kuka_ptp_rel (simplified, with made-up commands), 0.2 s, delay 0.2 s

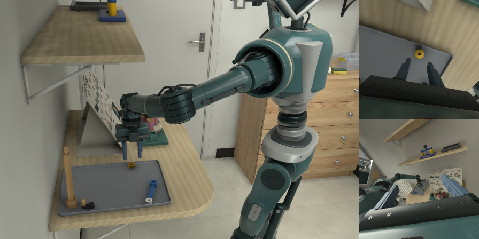R joints 47 48 20 110 -55 88 -7, 355 -270 572, 27 96 -7, 95 -28 -12, 110. L joints 63 71 -84 97 -101 72 -11, 420 401 64, 0 0 -100, -62 -78 0, 42. Torso joints 498. Base. Camera -305 1224 729, 49 -76 -43, -83 -56 4

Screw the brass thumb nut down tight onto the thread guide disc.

R: PTP_REL {A1 0.02, A2 0.03, A3 0.04, A4 0.05, A5 0.03, A6 -0.01, A7 0.06}
L: PTP_REL {A1 -0.99, A2 -2.35, A3 -1.46, A4 -2.88, A5 -0.73, A6 -2.44, A7 3.36}
